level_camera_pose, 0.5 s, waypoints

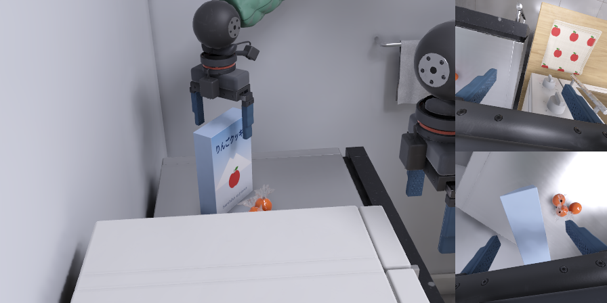R -35 486 960, 0 100 0, 81 0 -59, 110. L 241 422 553, 0 100 0, 3 0 -100, 110. Camera 678, -3 50 87, 100 5 0
R491621490500600500581500441110 L560605388500600500503500400110

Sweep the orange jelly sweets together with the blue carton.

R503604490
